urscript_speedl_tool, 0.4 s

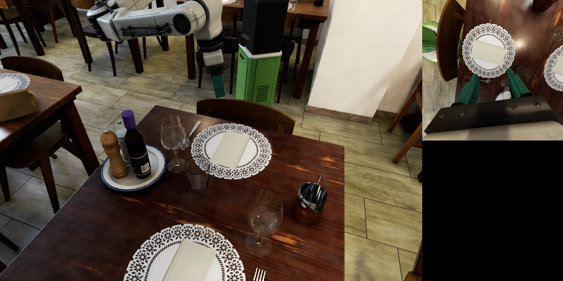R 21 415 700, 18 98 1, 7 0 -100, 60. Camera 694, 0 67 74, 100 1 0

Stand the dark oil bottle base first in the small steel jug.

speedl(in_tool([-0.153, 0.036, -0.050, -0.15, 0.50, 0.48]), a=5)
rq_move(92)
